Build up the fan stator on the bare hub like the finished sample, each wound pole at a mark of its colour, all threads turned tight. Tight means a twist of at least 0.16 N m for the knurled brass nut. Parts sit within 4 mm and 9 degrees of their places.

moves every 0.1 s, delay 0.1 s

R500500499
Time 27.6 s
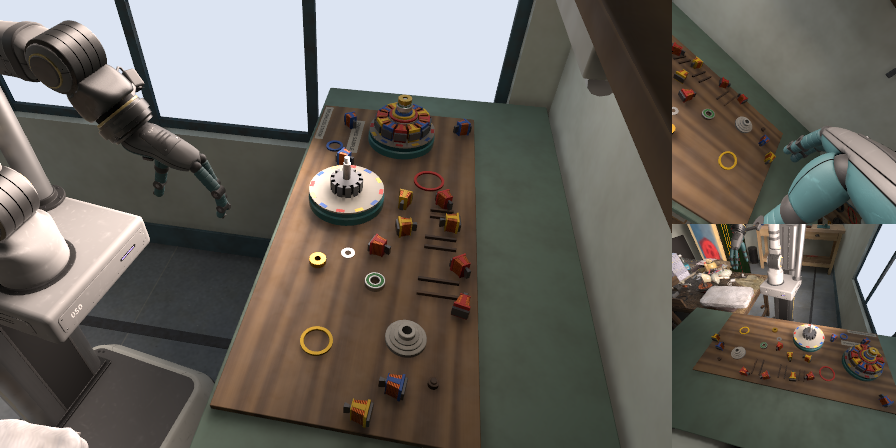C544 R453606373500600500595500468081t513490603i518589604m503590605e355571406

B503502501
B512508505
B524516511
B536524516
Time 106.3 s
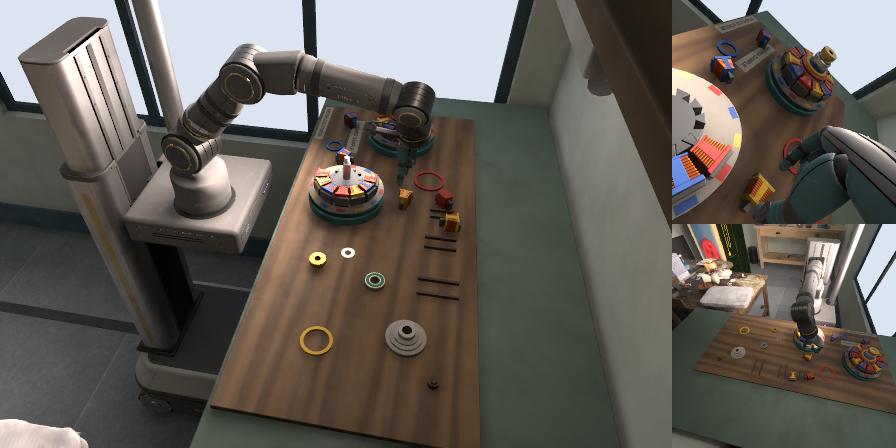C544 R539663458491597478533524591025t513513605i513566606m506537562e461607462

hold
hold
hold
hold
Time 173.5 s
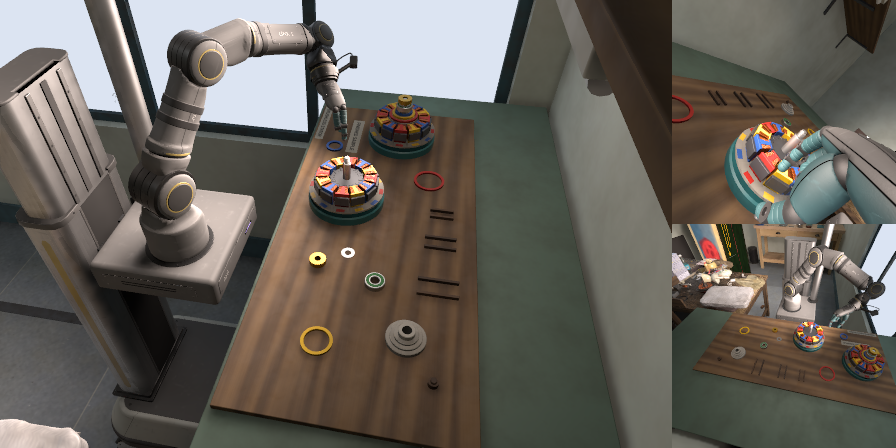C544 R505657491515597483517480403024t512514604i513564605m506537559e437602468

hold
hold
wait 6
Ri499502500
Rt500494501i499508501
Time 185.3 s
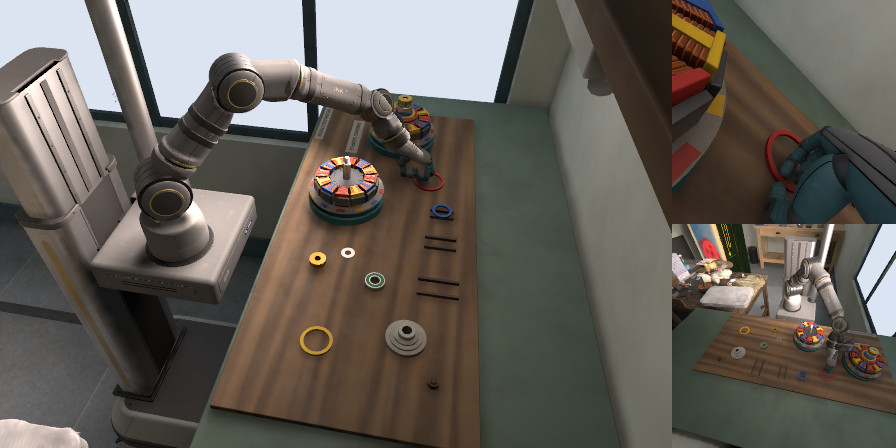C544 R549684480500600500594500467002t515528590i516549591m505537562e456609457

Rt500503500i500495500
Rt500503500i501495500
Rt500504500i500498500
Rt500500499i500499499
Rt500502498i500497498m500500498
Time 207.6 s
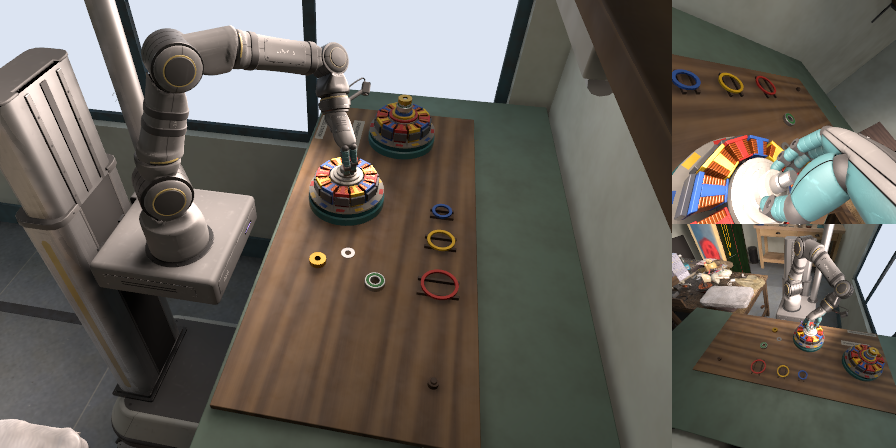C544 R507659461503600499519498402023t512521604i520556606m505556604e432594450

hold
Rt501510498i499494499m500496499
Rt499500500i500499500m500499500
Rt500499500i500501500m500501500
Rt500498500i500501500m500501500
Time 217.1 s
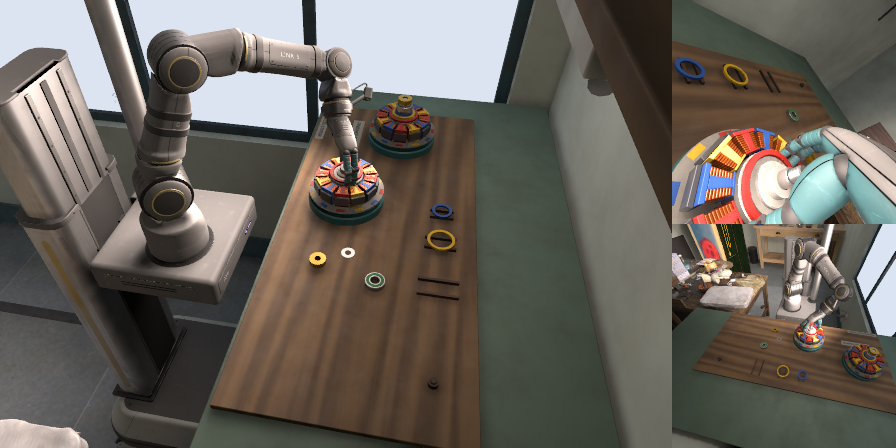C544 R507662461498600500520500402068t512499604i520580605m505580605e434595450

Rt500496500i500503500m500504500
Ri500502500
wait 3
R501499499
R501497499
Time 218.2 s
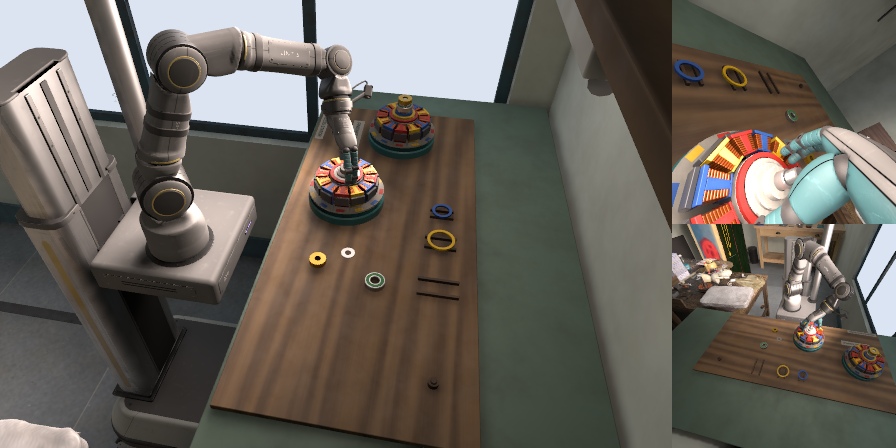C544 R507660461498600500520500402077t512495604i520584605m505584605e433595450

hold
hold
hold
hold
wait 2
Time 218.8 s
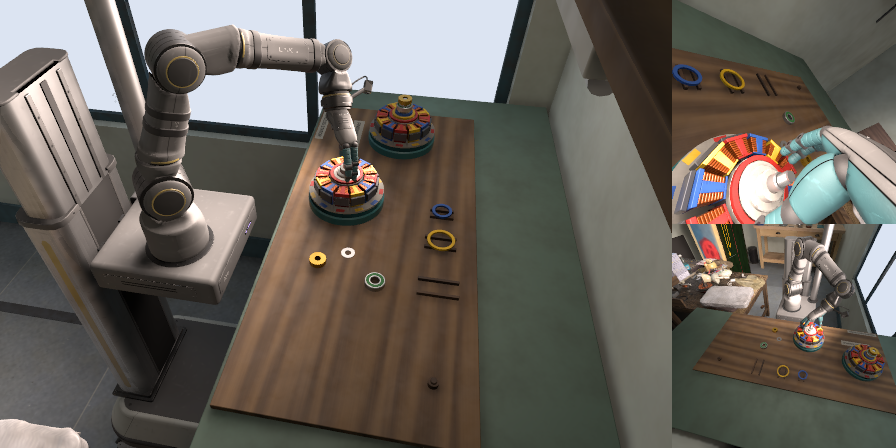C544 R507658461498600500520500402077t512495604i520584605m505584605e433595450

R501500499
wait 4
R508494493t500505500i500495500m500495500
R518490486
R537494473t500502500i500499500m500499500
R553504461t500507501i500497501m500497500
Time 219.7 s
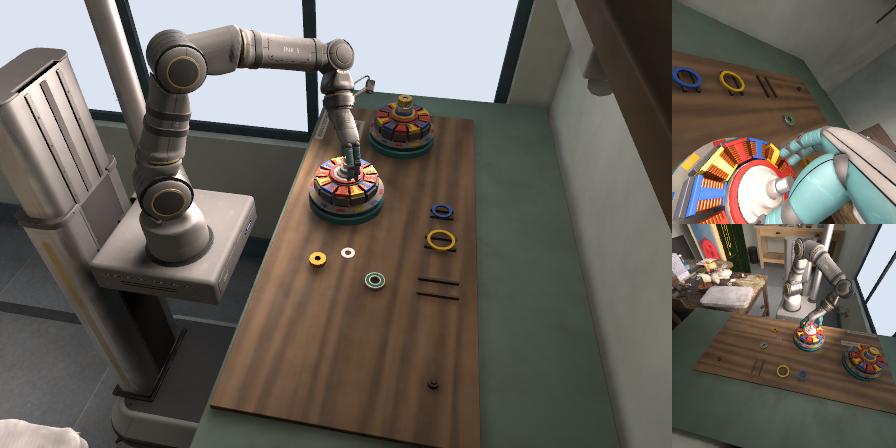C544 R509656460498600500520500402069t512498604i520580605m505581605e434595450

R565513453500500499500t500501500i500499500m500499500
R571518449m500498500
R573519448
R573519448500500498500
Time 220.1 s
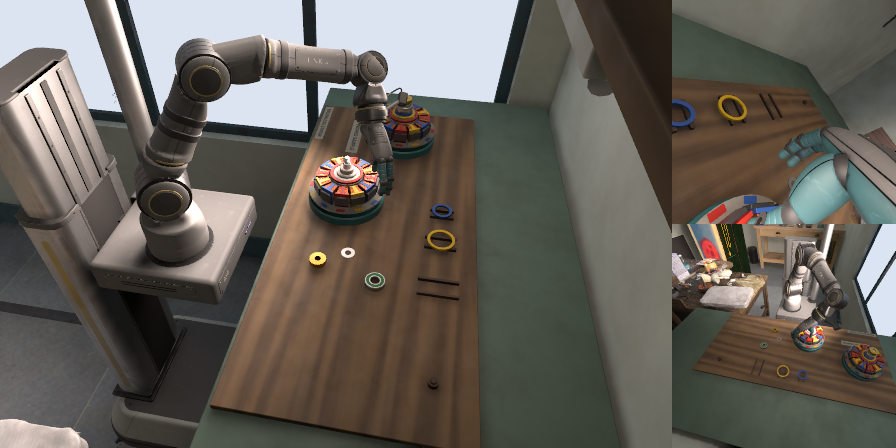C544 R527659447498600500519500402065t513501605i520578606m505579605e446600451

R569519450
R561520455
R544523468
R527524481
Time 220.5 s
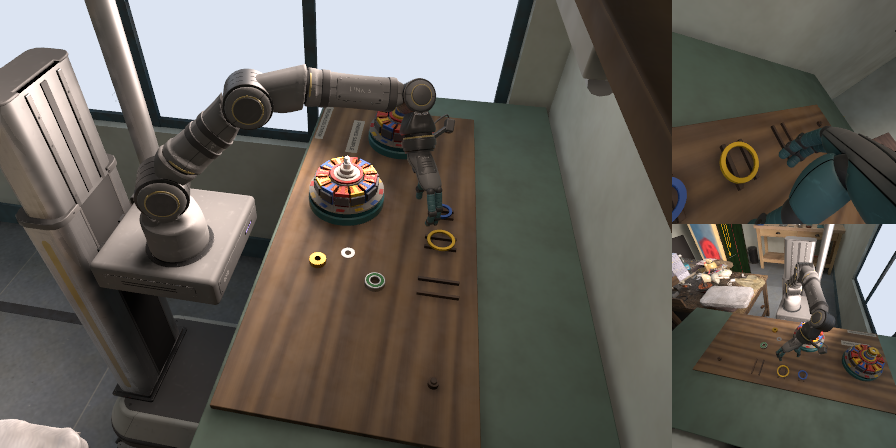C544 R549665432499600500519500402066t512500604i520579605m505579605e464614448

R512519491
hold
hold
hold
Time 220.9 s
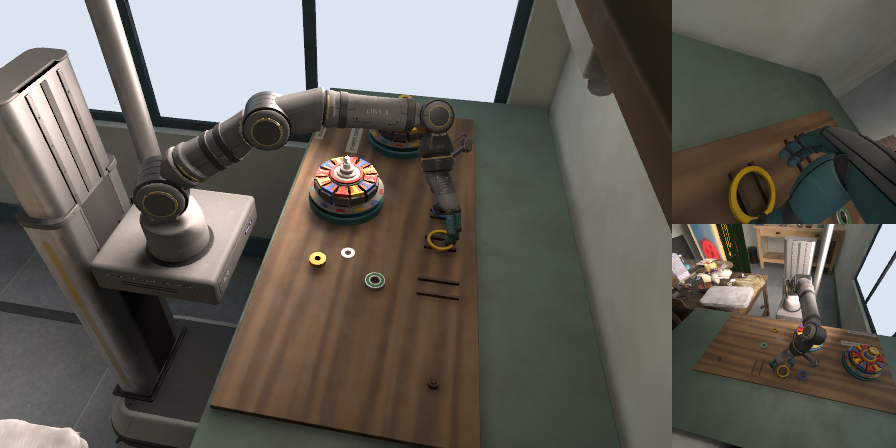C544 R556671427499600500519500402066t512500604i520579605m505579605e470622447

hold
hold
hold
R500499500
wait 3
R500508500
R500517500
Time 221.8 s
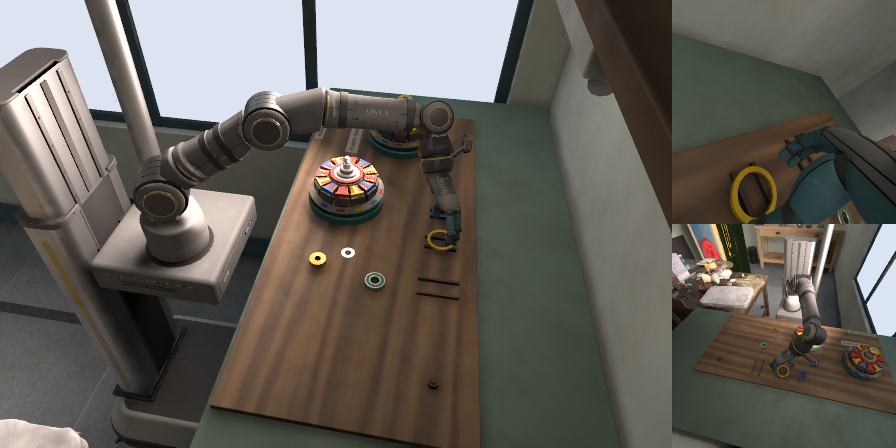C544 R556671427500600500519500402066t512500604i520579605m505579605e470622447

R500523500
R500523500t500503500i500497500m500497500
R499516499t500505500i500495500m500495500
R499509499t500505500i500495500m500495500
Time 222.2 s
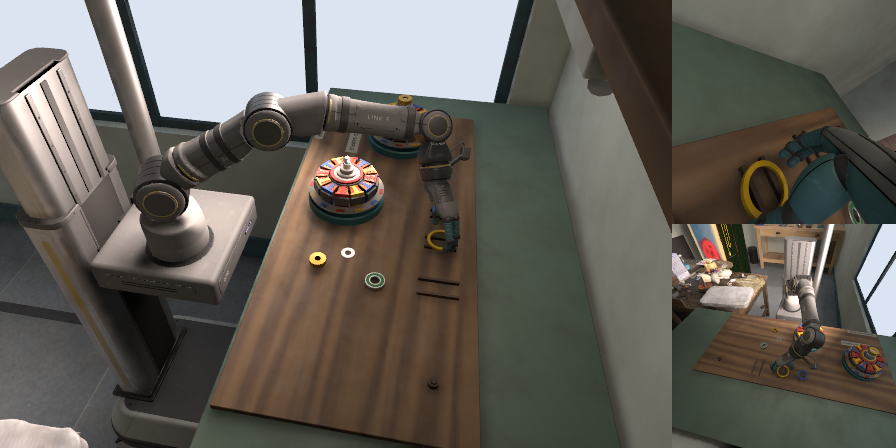C544 R556677427500600500519500402065t512500604i520578605m505578605e470623447

Rt500505500i500495500m500495500
Rt500505500i500495500m500495500
Rt500505500i500495500m500495500
Rt501500500i500499500m500499500
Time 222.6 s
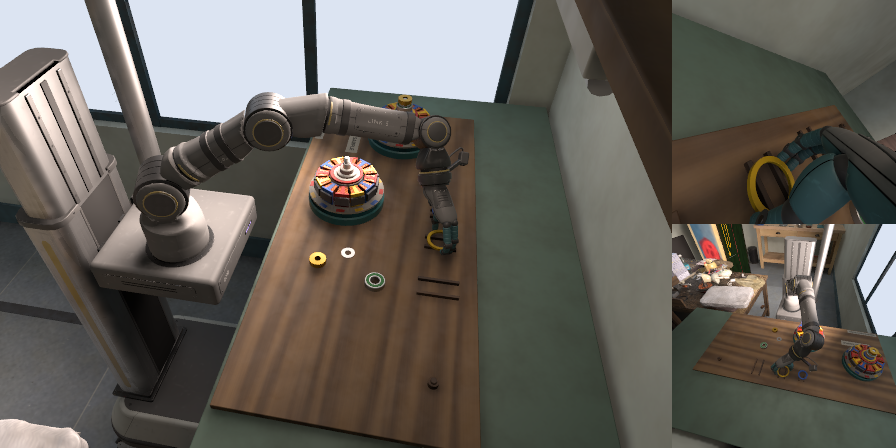C544 R556679427500600500519500402053t512506604i520572605m505572605e470623447

Rt500505500i500498500m500499500
Rt500509500i499497500m500497499
Rt500513499i499495500m500495499
hold
Ri500493499m500494499
R500498500i500493500
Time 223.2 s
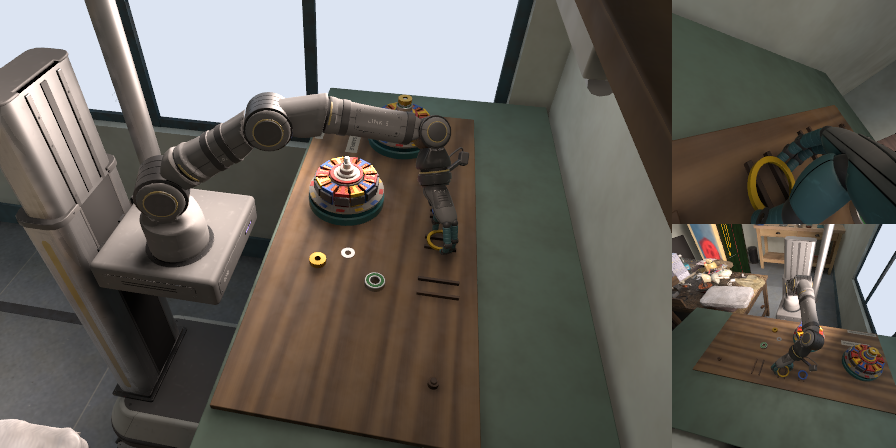C544 R556679427500600500519500402051t513508604i520571605m505571605e470623447

R500487500
R497475502i499494500
R484463511
R467458522
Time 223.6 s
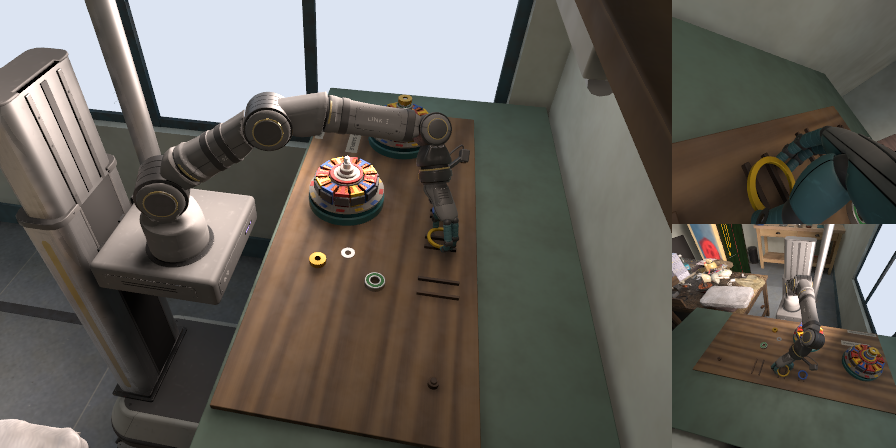C544 R556677428500600500519500402051t512507604i521571605m505571605e470622447

R451457532
R442460539
R439462541
R437464543
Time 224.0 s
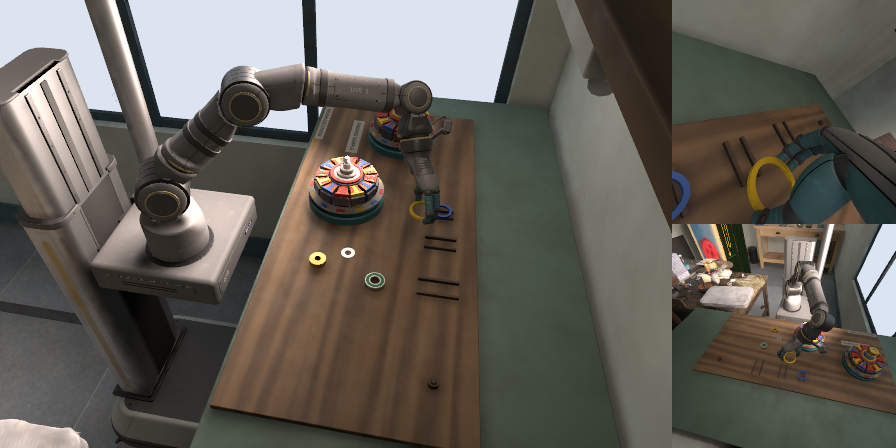C544 R544664436500600500519500402051t512507604i520571605m505571605e458609450

R437464543
R437465543
R438468542
R442474539
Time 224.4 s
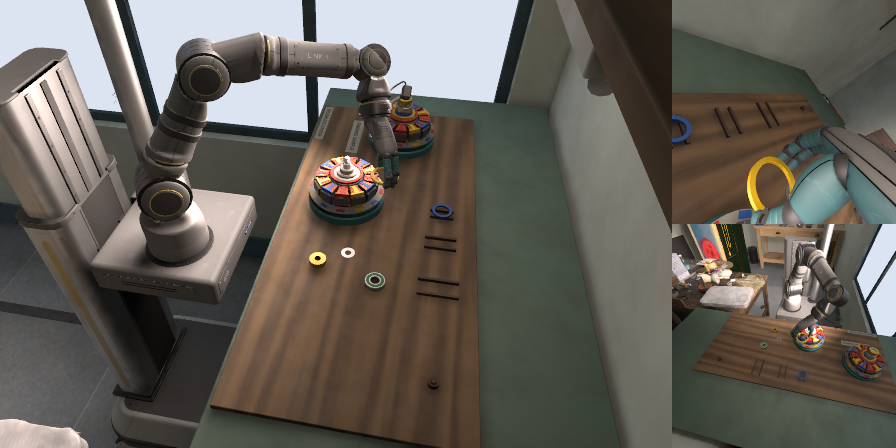C544 R524652450501600500519500402051t512507604i520571605m505571605e442598451

R456491529
R472507518
R487513508
hold
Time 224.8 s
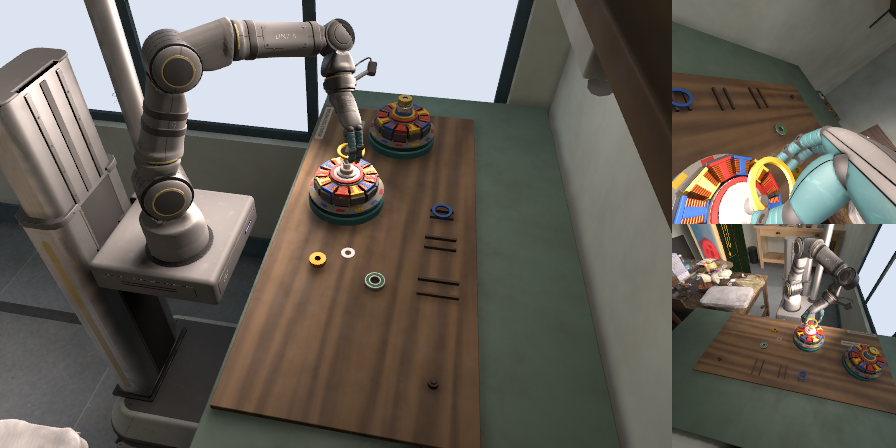C544 R509647460500600500519500402051t512507604i520571605m505571605e431594449

hold
hold
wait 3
R501500499
hold
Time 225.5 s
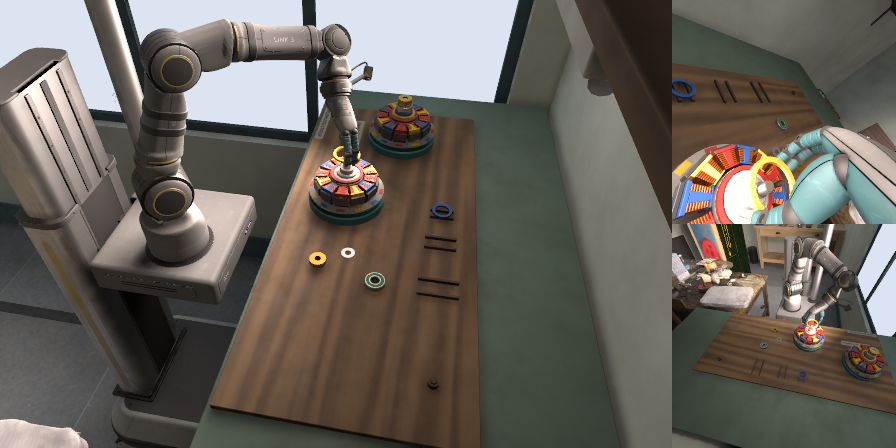C544 R507650461500600500519500402051t512507604i520571605m505571605e431594449

hold
R501508499501500499500
R500517499501500498500
R500524499
R500525499500500498500
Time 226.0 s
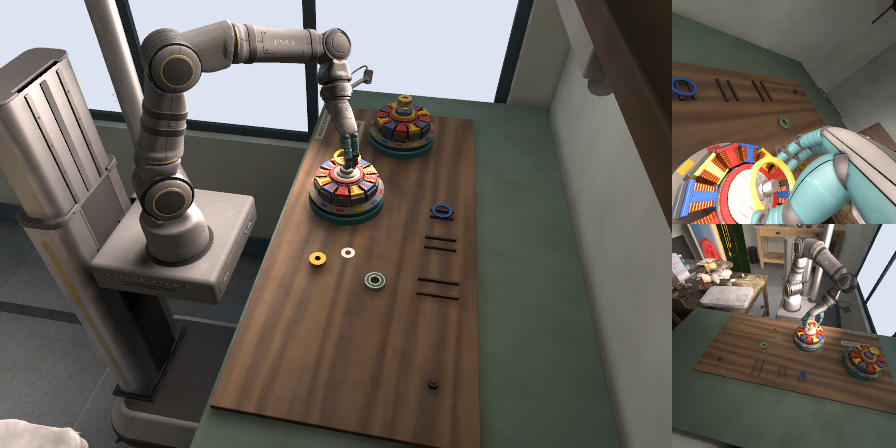C544 R508653461501600500519500402051t512507604i520571605m505571605e431594449

R501521499
R500516499
R500509499
Rt501509500i500496500m500496500
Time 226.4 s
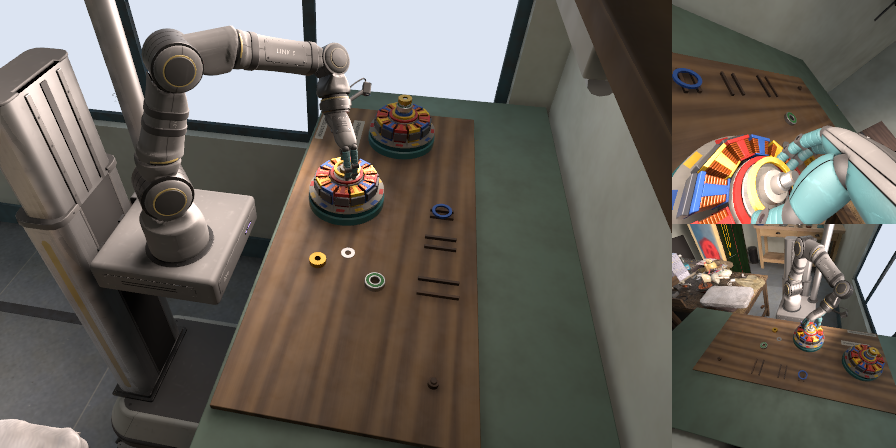C544 R508659461502600500519500402051t512507604i520571605m505571605e432594450

Rt500503500i500499500m500499500
Rt500499500i500501500m500501500
Rt500499500i500501500m500501500
Rt500498500i500502500m500502500
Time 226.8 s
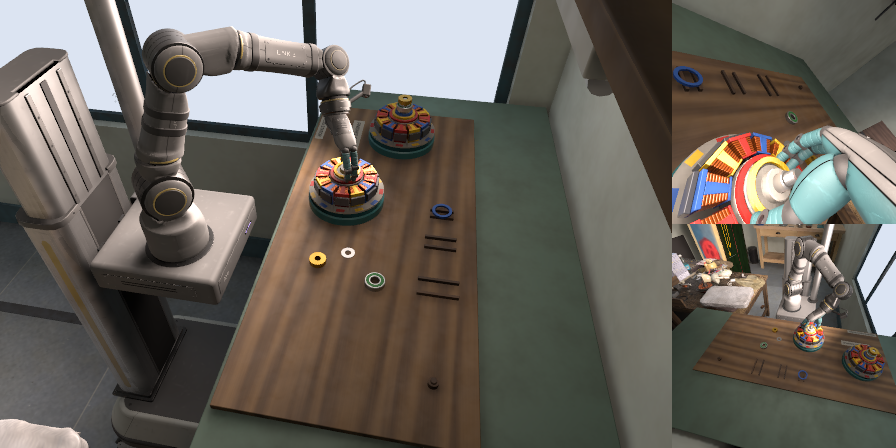C544 R508660461502600500519500402054t512506604i520572605m505572605e432594450

Rt500498500i500503500m500503500
Rt500495500i500505500m500505500
Rt500496500
hold
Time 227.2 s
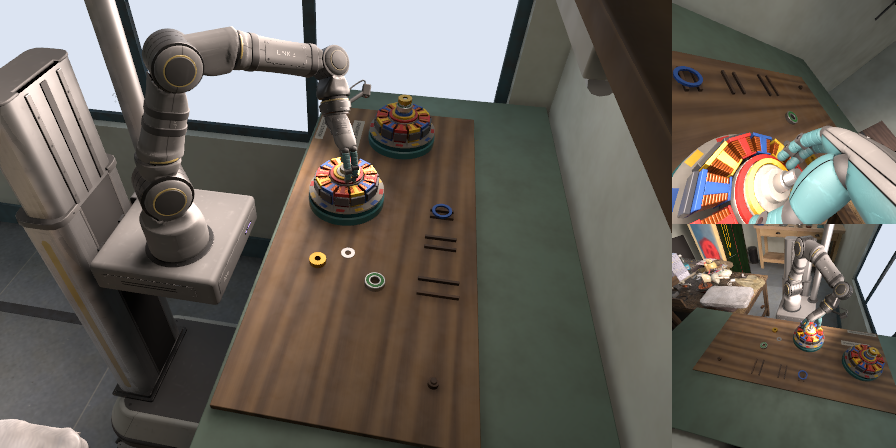C544 R508660461502600500519500402061t512502604i520576605m505576605e432594450

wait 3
R501499499
R501496499
R500492499
R500489499
R500488499
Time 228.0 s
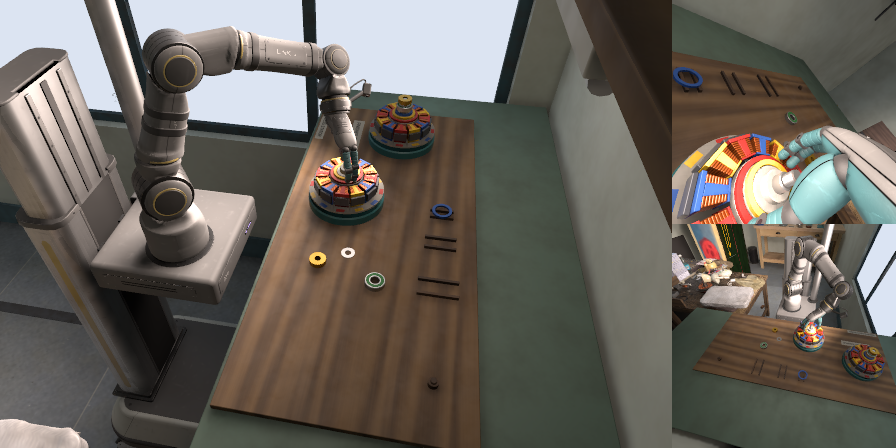C544 R508659461502600500519500402064t512501604i520577605m505577605e432594450

hold
R500495499
hold
hold
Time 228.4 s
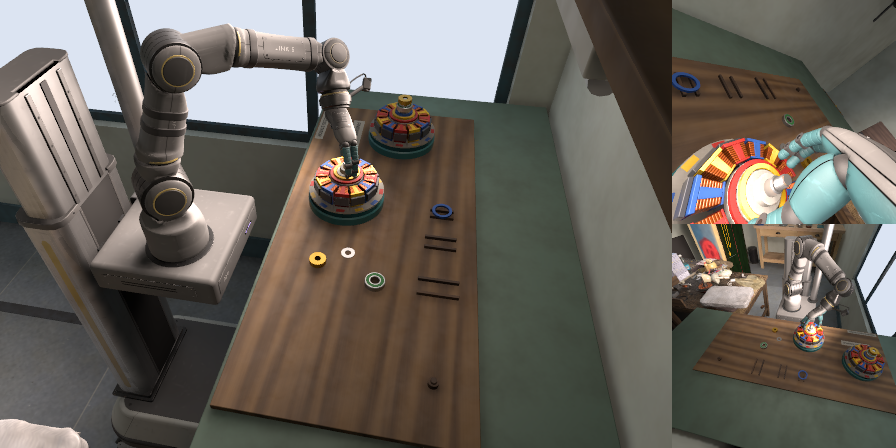C544 R508656461502600500519500402064t512501604i520577605m505577605e431594449

hold
R505493498500495500500t501504500i500498500m500497500
R510488497500488500500t501506500i500495500m500495500
R520490495500475500500m500495500
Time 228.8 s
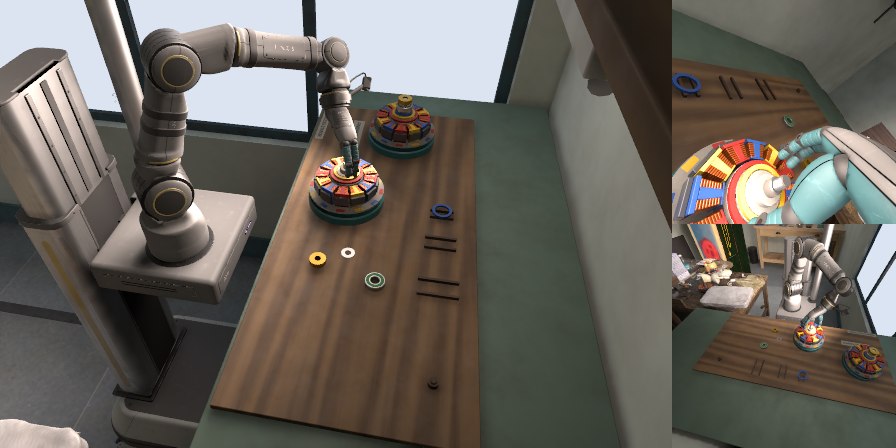C544 R508655461502600500521500402061t513503604i520576605m505576605e431594449

R529498492500463500500t500504500i499499500m500498500
R536506491499454500500t500510500i499496500m500495500
R539509490499450500500t499500500i500499500m500499500
R540510490499448500500t500498500
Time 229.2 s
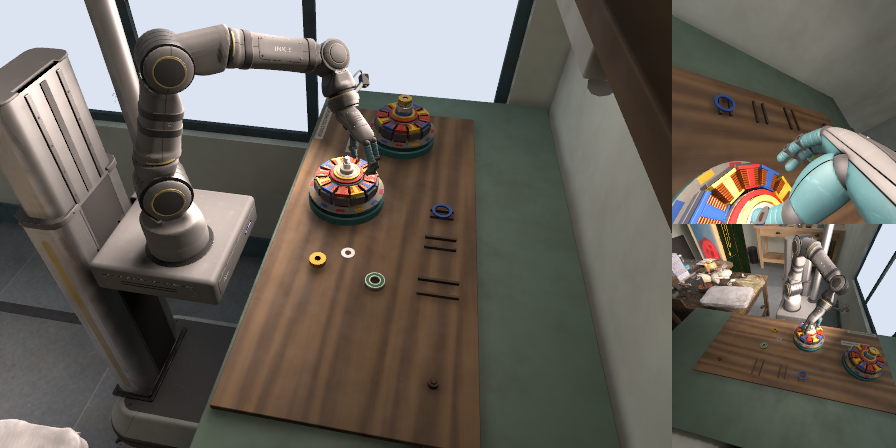C544 R517655459501600501556500417048t513510604i520572605m505571605e429593447

R540510490499448500500
R540510489500448500500t500498500
R540511490500448500500
R540511489500448499500
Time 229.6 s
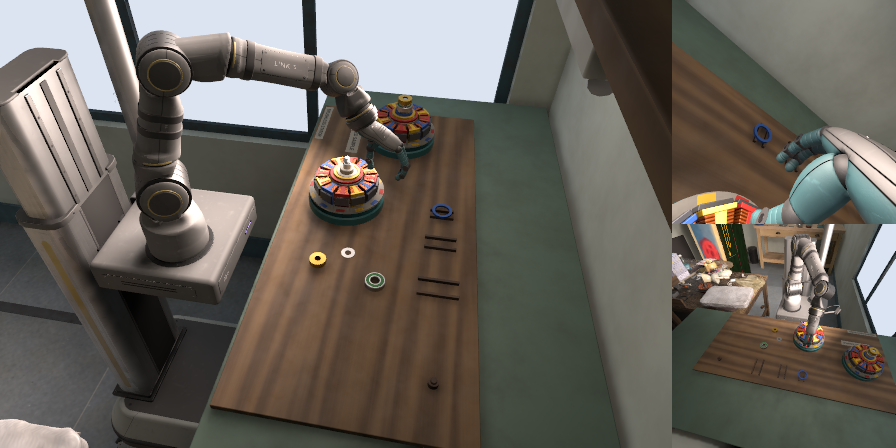C544 R529658456500600500592501461052t513507604i520572605m505571605e430593445

R541510489500448498500
R542510488500448498500
R542509489501448499500
R542510489501447499500e556532463
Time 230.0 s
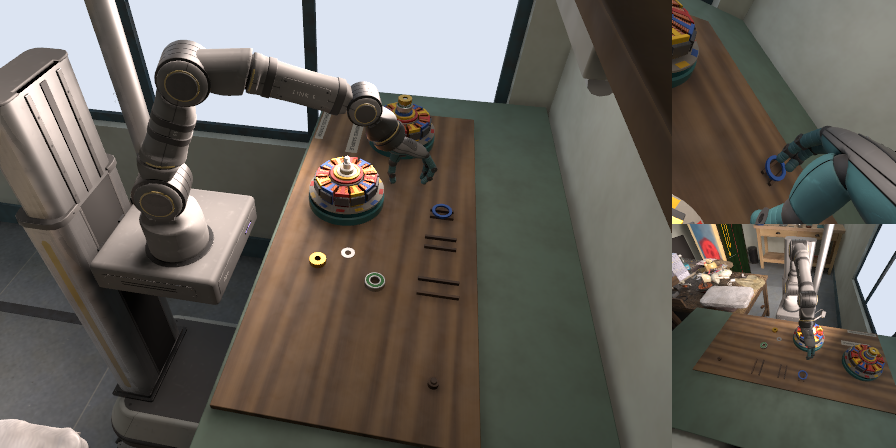C544 R542662453499600499599501516052t513507604i520572605m505571605e439596442

R541510490502447499500e560543461
R540511490502449499500e563555465
R536512491502454499500e561566476
R525517493501467499500
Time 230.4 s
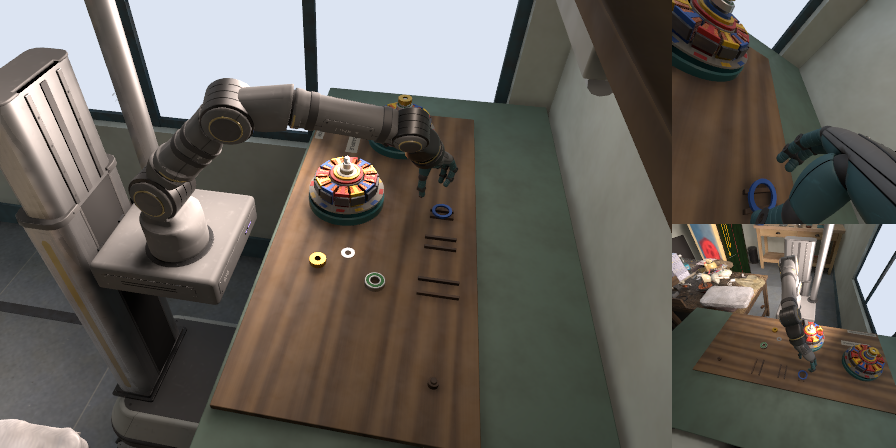C544 R555665451500600500574501567052t513507604i520572605m505572605e457608431

R515521494501480500500
R506517497500491500500
hold
hold
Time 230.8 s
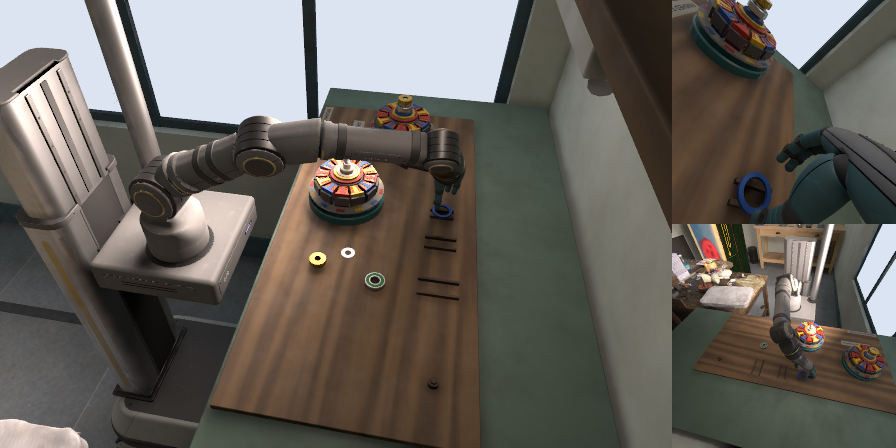C544 R560671449499600500556500583052t513507604i520572605m505572605e469623427

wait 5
R499499500
hold
hold
hold
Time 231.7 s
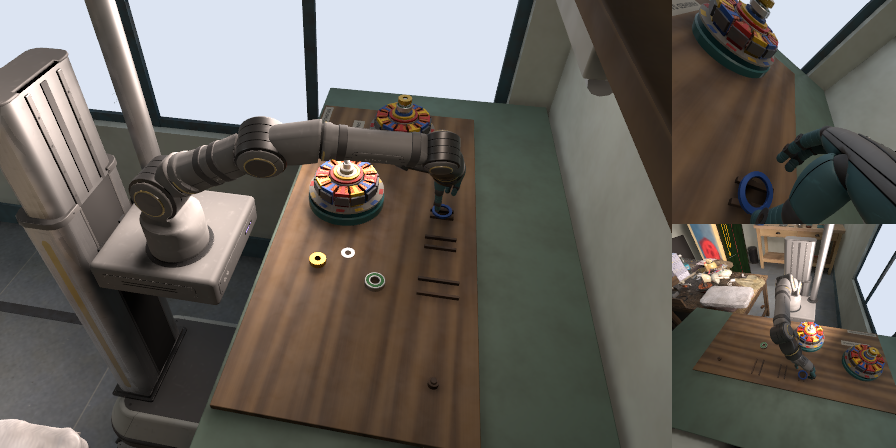C544 R560671449500600500556500583052t513507604i520572605m505572605e470623427

hold
R500508499
R501517500
R501524500
R501523500t500503500i500497500m500497500
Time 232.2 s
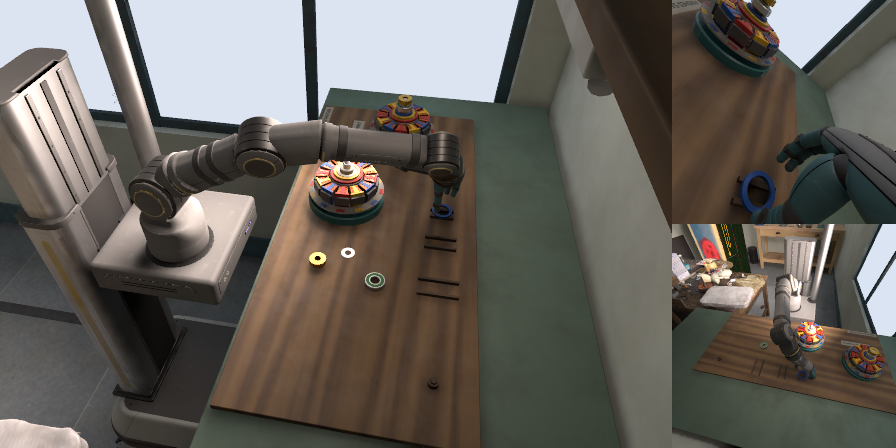C544 R560673449500600500556500583052t513507604i520572605m505572605e470624427

R500517500t500505500i500495500m500495500
Rt500505500m500495500
Rt500505500i500495500m500495500
Rt500504500i500495500m500495500
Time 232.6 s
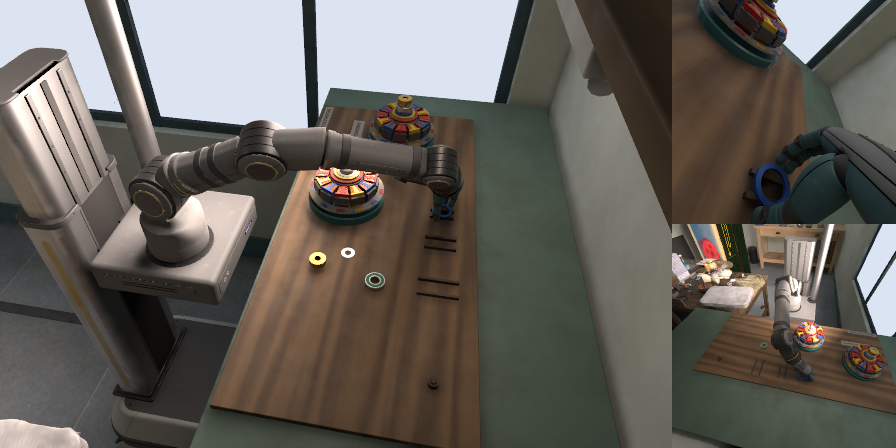C544 R560679449500600500556500583044t513511604i520568605m505567605e470625427

Rt500504500i500495500m500495500
Rt500499500i500499500m500495500
Rt500504500i500499500m500499500
Rt500509499i499497499m500499499
Rt501511498i499496499m500498499
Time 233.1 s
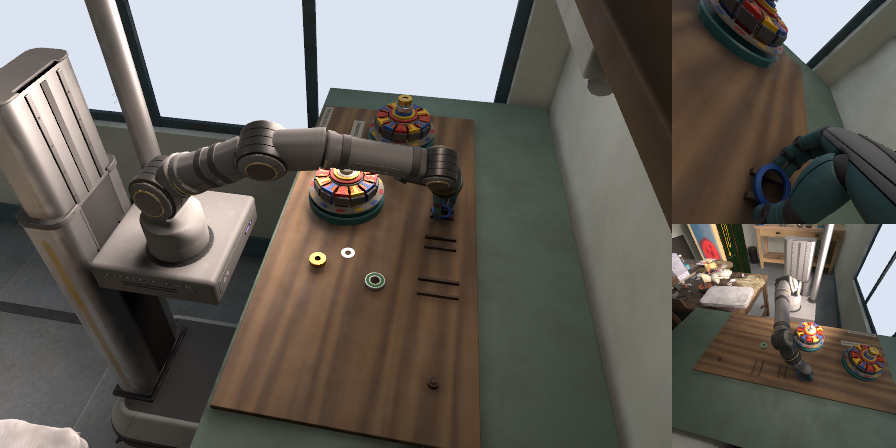C544 R560679449500600500556500583039t513512605i520564606m505563606e470625427

Rt500508499
Rt500508499i500495499m500495499
R500497499
R499484499
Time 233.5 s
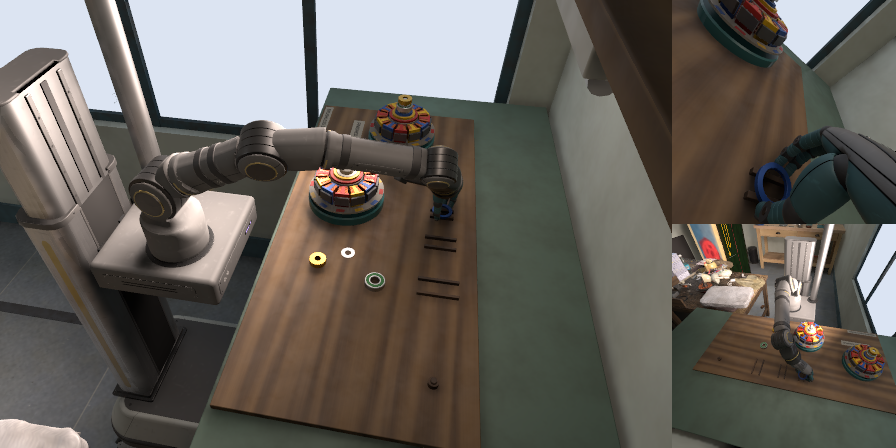C544 R560679449500600500556500583037t513514604i520564605m505564605e470625427

R496469500500498499500t501509499i499495500
R482452504500492499500
R464444508500484500500
R442447512500475500500t501510499
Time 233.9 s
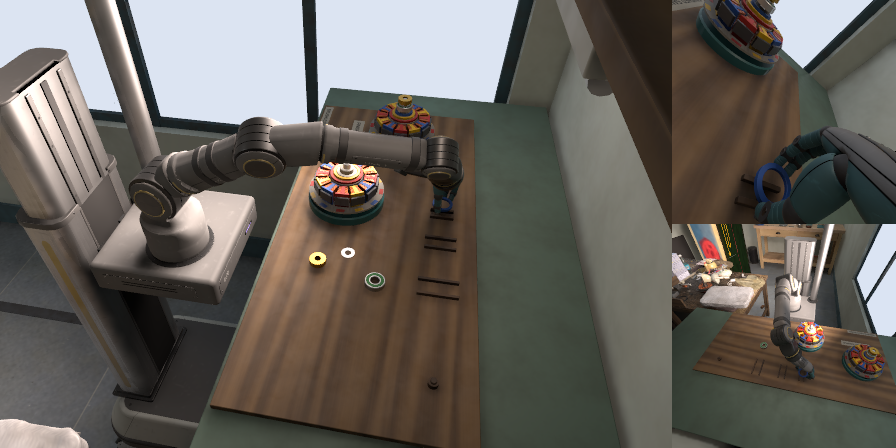C544 R559672450500600500554500584037t513514604i520564605m505563605e469622427

R426456515500469501500t501511499i499494499m500495499
R416464517500465500500t501512498
R413468519500463501500
R414470519500463501500
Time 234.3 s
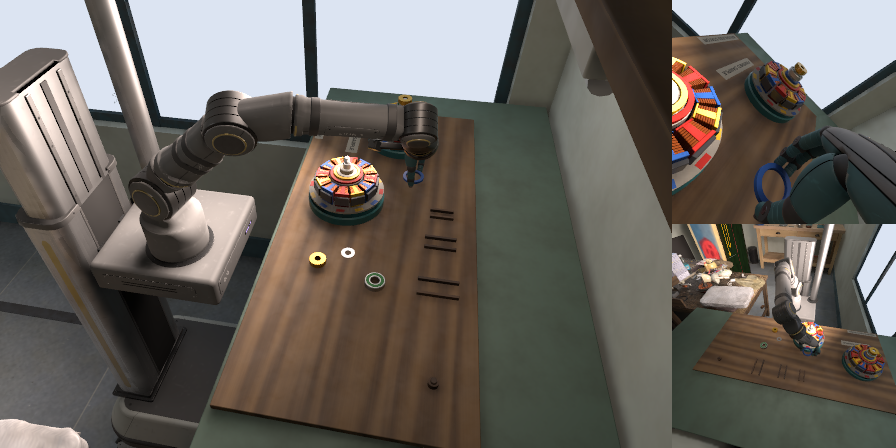C544 R539657454501600500528500596037t513514605i520564605m505563605e456608426

R419474518500465501500
R436486513500472501500
R455499509500480501500
R476506505
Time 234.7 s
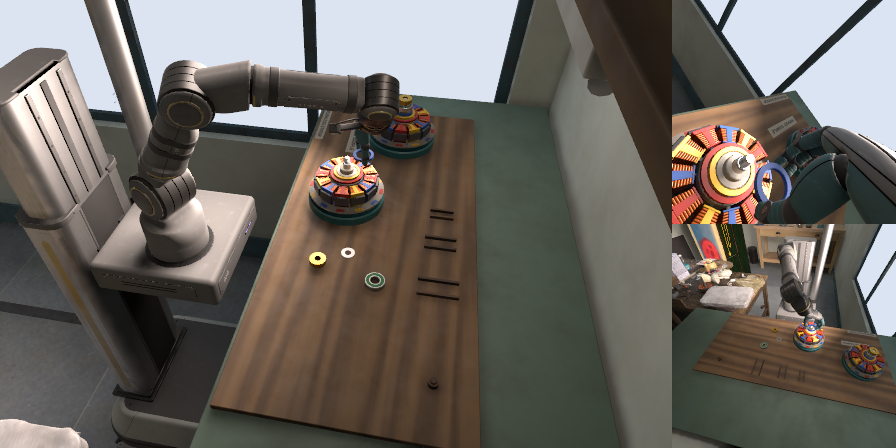C544 R514648460502600500491501600037t513514604i520564605m505563605e441598429

hold
hold
hold
hold
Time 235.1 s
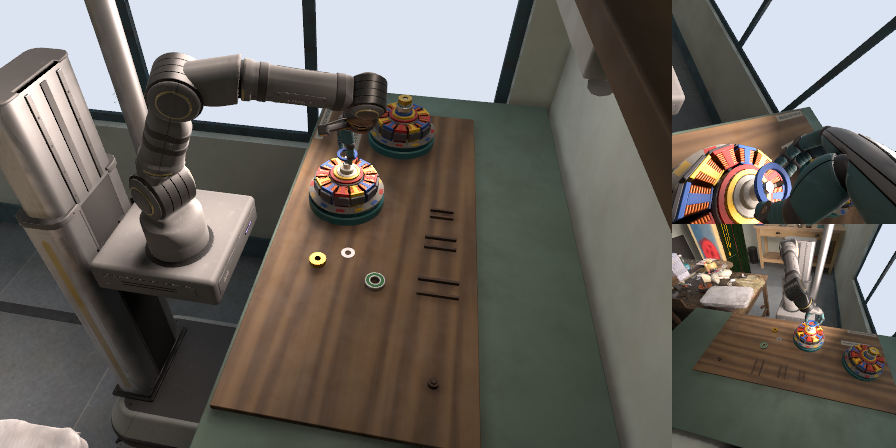C544 R508650461501600500481500598037t513514604i520564605m505563605e438596430

R500507499500500502500
R500514499499500502500
R501518499
R501518500
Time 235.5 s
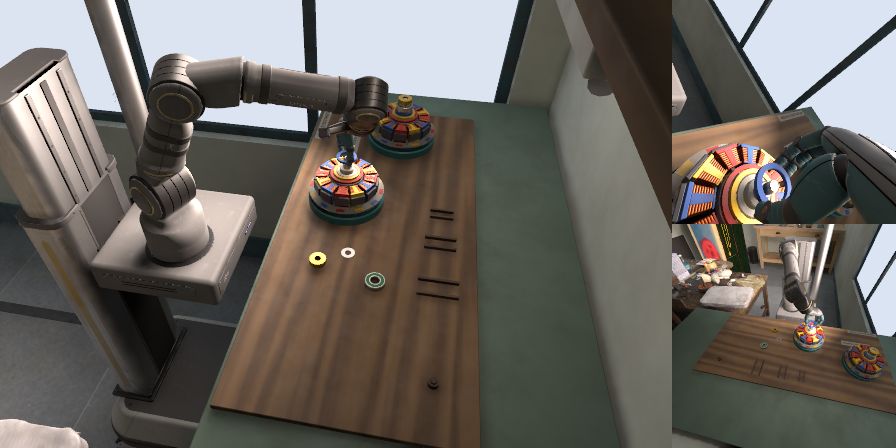C544 R507652461499600499481501598037t513514604i520564605m505563605e438597430

R501514500
R500512500
R500509499
R500508499
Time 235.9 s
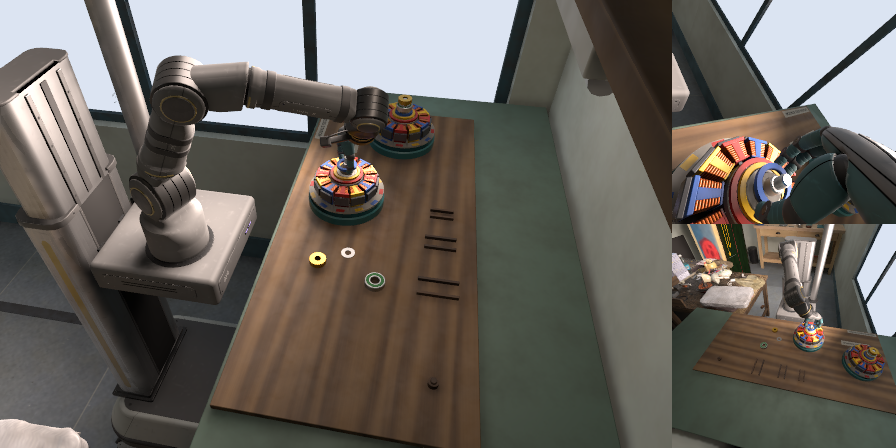C544 R508657461499600499481501598037t513514604i520564605m505563605e440597429

hold
R500503499t500508499i500495499m500496499
Rt500503500i500498500m500499500
Rt500499500i500501500m500501500
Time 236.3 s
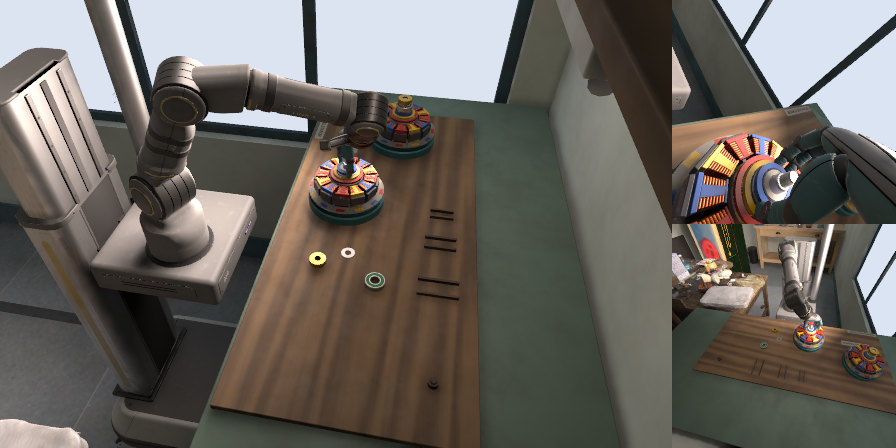C544 R508659461499600499481501598037t513514604i520564605m505563605e440597429

Rt500499500i500502500m500502500
Rt500498500i500502500m500502500
Rt500498500i500503500m500503500
Rt500495500i500506500m500506500
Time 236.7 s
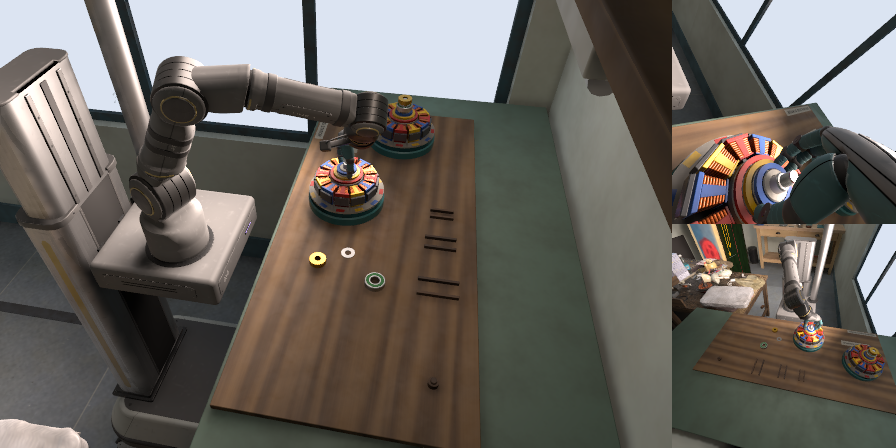C544 R508659461499600499481501598041t513512605i520566605m505565605e440597429

Rt500497500m500507500
Ri500503500m500507500
hold
Ri500499500m500500501
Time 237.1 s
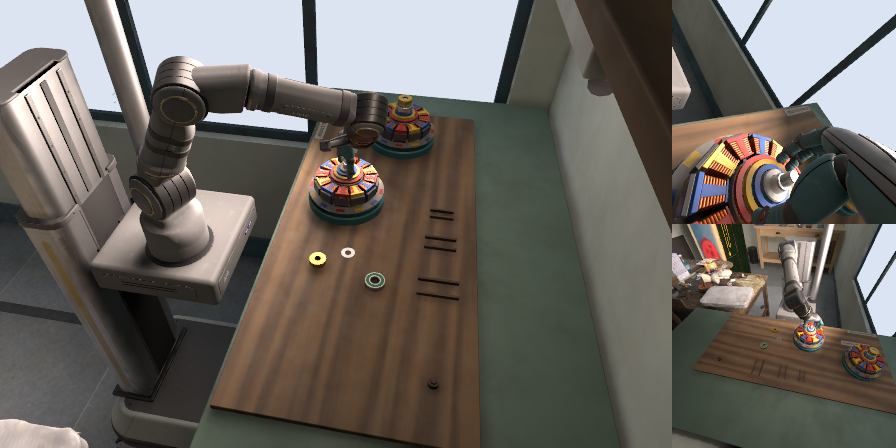C544 R508659461499600499481501598050t513509605i520571606m505572605e440597429

Rm500498500
R500498500
R500495500
R500492500
R500489499
R500489499
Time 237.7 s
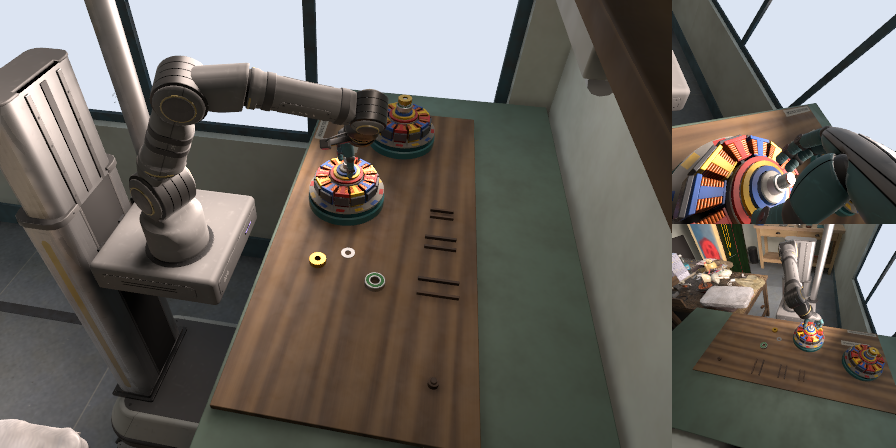C544 R508658461499600499481501598049t513508605i520570606m505571605e440597429

R500491499
hold
hold
hold
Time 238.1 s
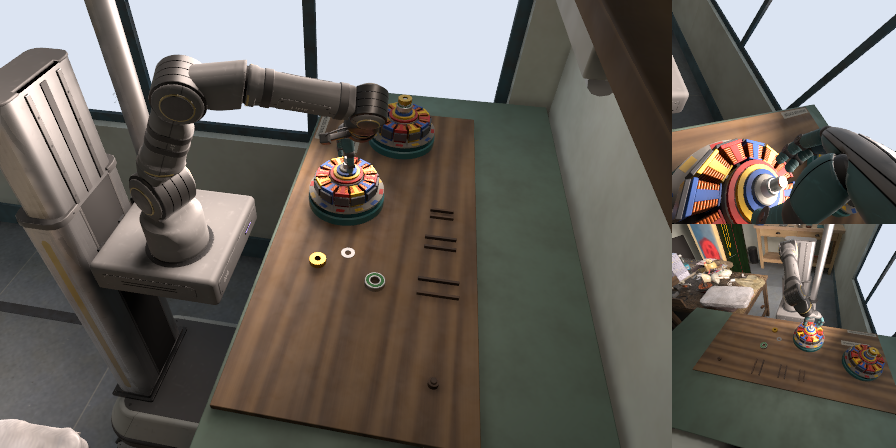C544 R508655461499600499481501598049t513508605i520570606m505571605e439597430

hold
R500487499
R501474495
R505467479
R509472459
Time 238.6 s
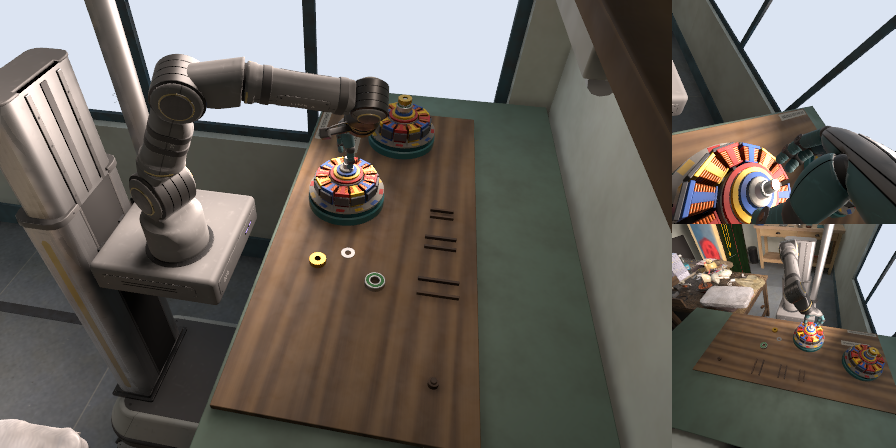C544 R508651461499600499481501598049t513508605i520570606m505571605e439597430

R513493440
R515514430501500500500
R516530425
R516537424
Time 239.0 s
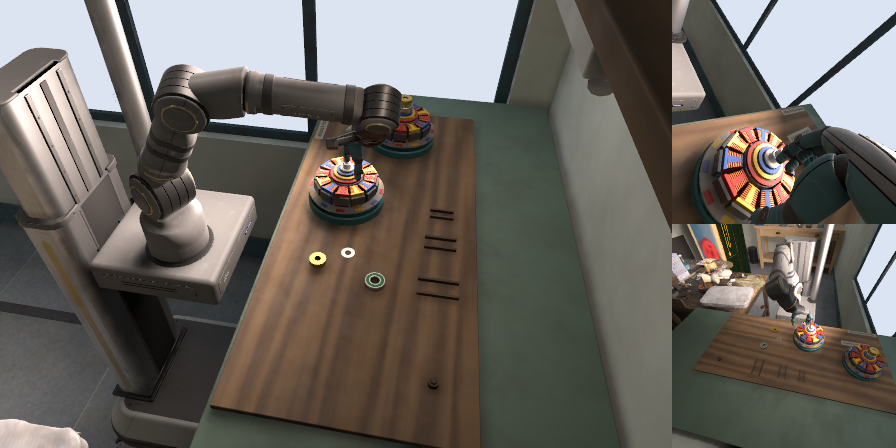C544 R512648443499600499481500598049t513508605i520570606m505571605e442599425

R516539423500499499500
R516539424
R516539425
R515537429
